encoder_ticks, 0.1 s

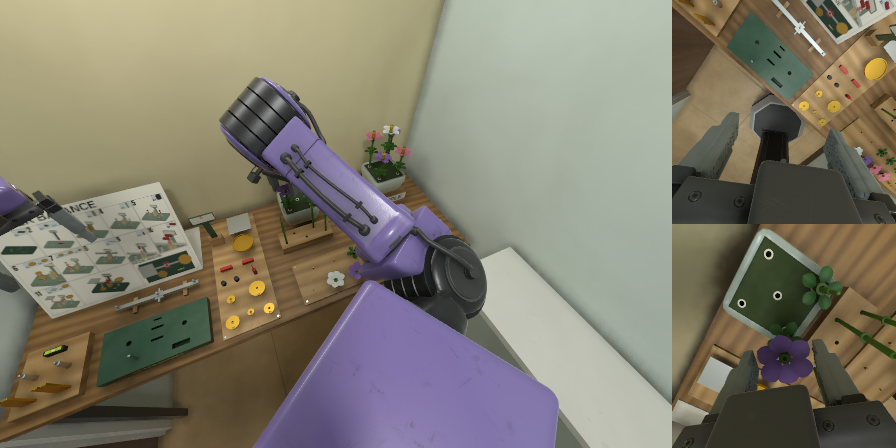R joints 119 -3 -33 78 50 -58 55, 563 -439 168, 2 -9 -100, -98 -20 0, 61. L joints 141 -7 29 62 16 -96 58, 565 38 405, 0 0 -100, 0 -100 0, 94. Torso joints 829. Base. Head -55 52. Camera 93 -61 730, 35 -50 -79, -82 -57 0
3406,2019,1670,2934,2612,1390,2679,61,3652,1966,2376,2757,2233,956,2711,94,829,0,0,2048,1423,2642

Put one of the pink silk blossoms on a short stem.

3435,2013,1665,2948,2608,1372,2686,61,3654,1967,2376,2760,2233,958,2711,94,829,0,0,2048,1425,2642
